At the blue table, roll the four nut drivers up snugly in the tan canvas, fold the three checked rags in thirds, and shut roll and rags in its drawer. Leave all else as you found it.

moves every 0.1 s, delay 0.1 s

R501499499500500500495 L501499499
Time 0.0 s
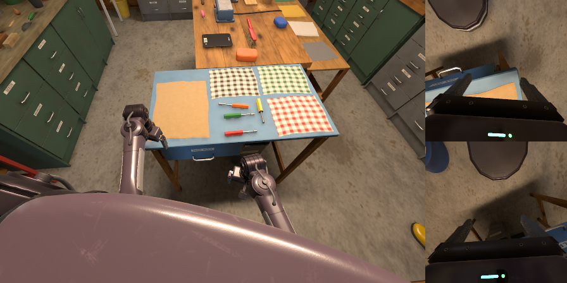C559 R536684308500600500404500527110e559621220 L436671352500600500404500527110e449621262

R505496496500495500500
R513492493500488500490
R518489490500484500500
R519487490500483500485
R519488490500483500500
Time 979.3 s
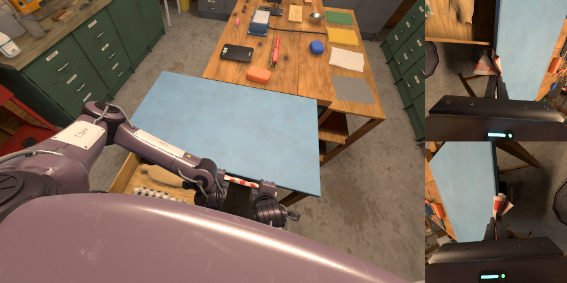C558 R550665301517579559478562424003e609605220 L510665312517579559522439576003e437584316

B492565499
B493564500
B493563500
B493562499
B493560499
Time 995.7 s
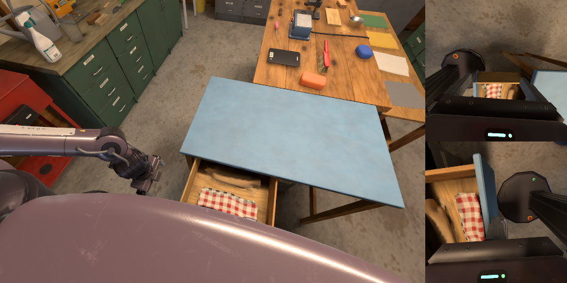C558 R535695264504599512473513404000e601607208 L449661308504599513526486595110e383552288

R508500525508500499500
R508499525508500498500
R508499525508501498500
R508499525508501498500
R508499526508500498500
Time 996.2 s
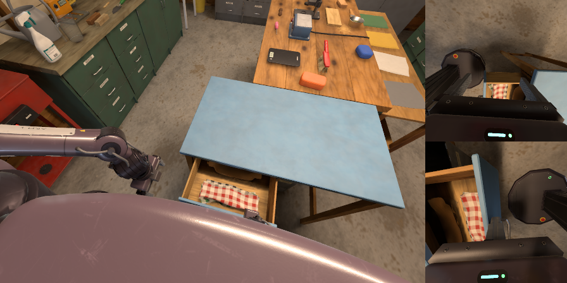C558 R538696274507597523474524407000e604606216 L449661308504599513526486595110e383552287

R508499526508500498500
R508499526508501498500
R508499526508501499500
R508499526508500499500
R508498525508500498500
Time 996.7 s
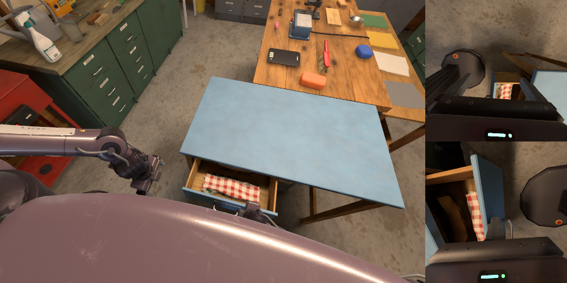C558 R541696285510593534475536410000e605606223 L449661308504599513526486595110e383552287

R508498525508501498500
R508498526508501498500
R508498526508500498500
R508498525508500498500
R508498524508501498500
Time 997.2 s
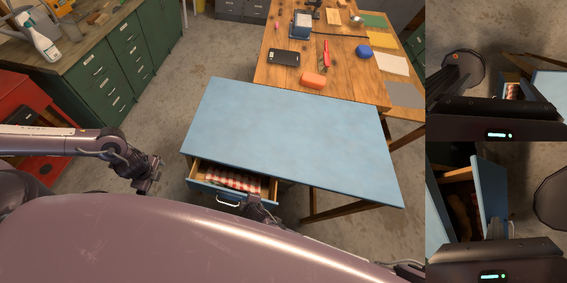C558 R544696296513588545477547415000e605605230 L449661308504599513526486595110e383552287

R508498524507501498500
R507498523507500499500
R507498523507500499500
R507498521507501498500
R507498520506500498500
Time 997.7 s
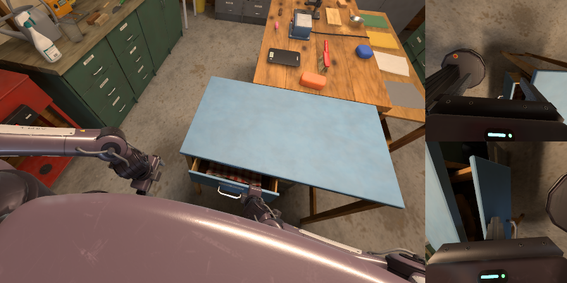C558 R547696304515584553478555419000e603606234 L449661308504599513526486595110e383552287

R506497519506500499500
R506497518506501499500
R506497518506501499500
R506497517505500499500
R505497516504500499500
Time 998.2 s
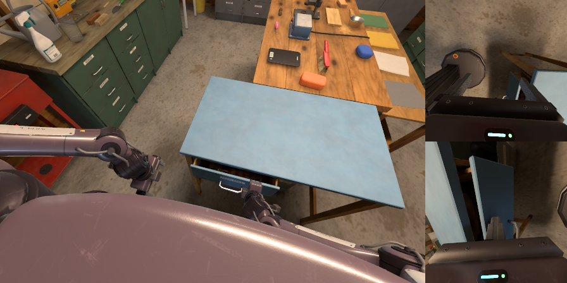C558 R549696312517579559479562424000e602606237 L449661307504599513526486595110e383552287

R505497515
R505497514
R505497513
R504497512
R504497511
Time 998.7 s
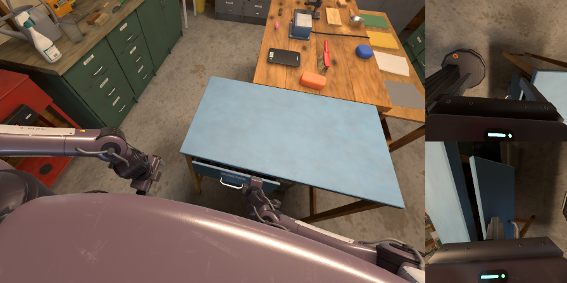C558 R550696317517578560480563425000e601607239 L449661307504599513526486595110e383552287

R504497510
hold
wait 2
R503497506
R503497508
R504497509
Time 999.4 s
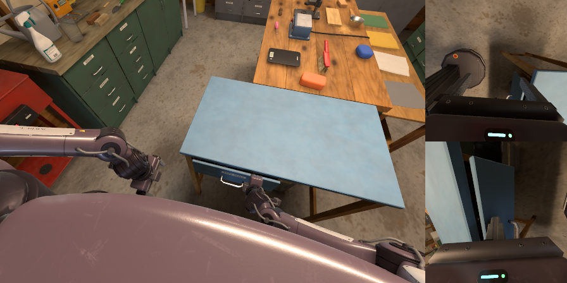C558 R551696318518578560480563425000e601607239 L449661307504599513526486595110e383552287

R504497510
R504497511
R504497511
R504497510
R504497510
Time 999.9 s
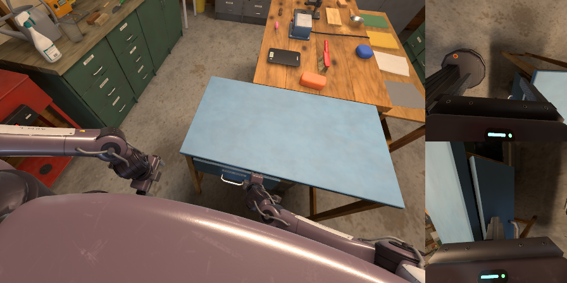C558 R551696321517578560480563425000e601607240 L449661307504599513526486595110e383552287

R504497510
R504497510
R504497510
R504497509
R503497508
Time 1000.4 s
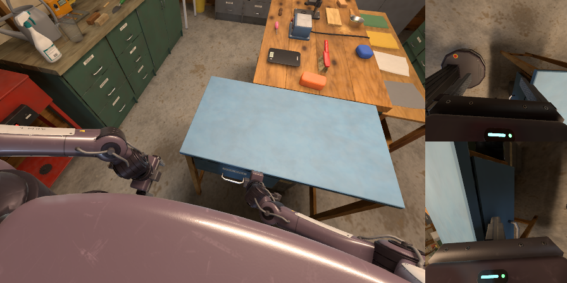C558 R552696323517578560480563425000e600607240 L449661307504599513526486595110e383552287

R503497508
R503497508
R503497508
R503497508
R503497508
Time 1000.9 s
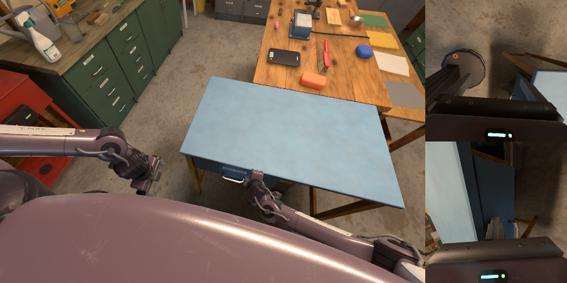C558 R552696324518578560480563425000e600607241 L449661307504599513526486595110e383552287

R503497508
R504497508
R504497509
R504497510
R504497511
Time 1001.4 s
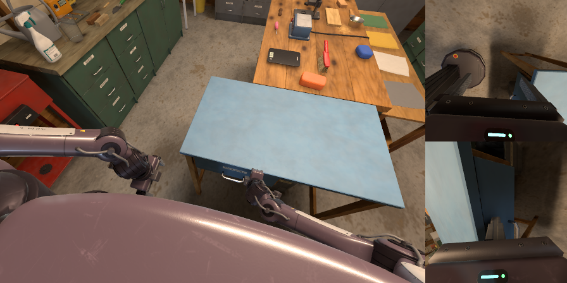C558 R552696325517578560480563425000e600607241 L449661308504599513526486595110e383552287

R505497512
R505497513
R501500500500500500500
R501499501502500500500
hold
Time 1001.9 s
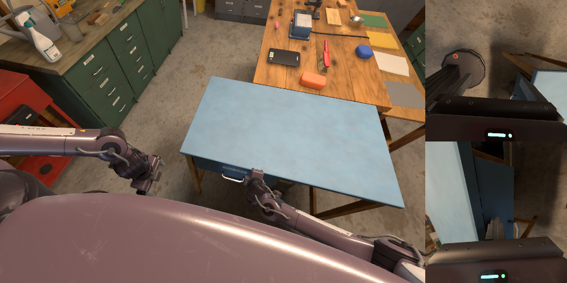C558 R552696324517578560479562424000e600607240 L449661308504599513526486595110e383552287

R501499501
hold
hold
R500494490
R499490480499501501500
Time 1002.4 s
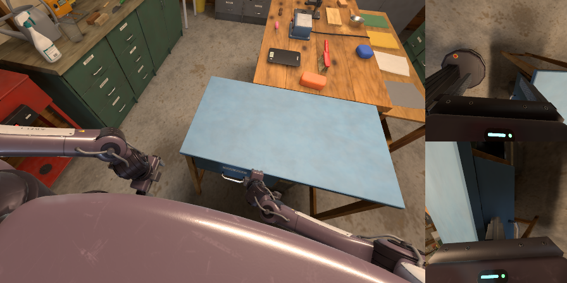C558 R552696324517577561480564426000e600607240 L449661307504599513526486595110e383552286

R498491473498500501500
R499490473498500501510
R501489473497500501508
R504487474496500501524
R508483473495500502500
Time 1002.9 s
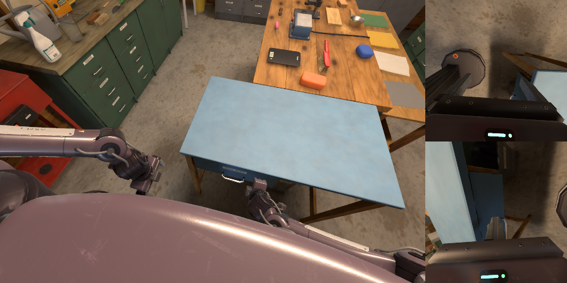C558 R552690310516580557478559423000e606604234 L449661307504599513526486595110e383552286

R511480472493500502539
R513479472492500502500
R514479472492500502540
R516480472492500502540
R517481473492500503540
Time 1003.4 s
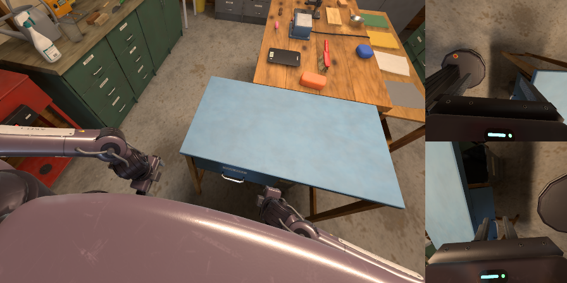C558 R558679294513588545476547415037e616594222 L449661307504599513526486595110e383552286

R517484475493500503533e512479479
R518486477493500502535
R519488478493500502500
R521490477492500502522
R521490477492500502500
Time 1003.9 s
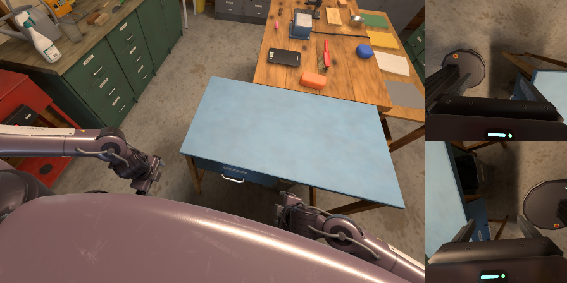C558 R568670282508594533474534409101e623582211 L449661307503599513526486595110e383552286

R519490478493500501500
R512494486496500501500
hold
hold
hold
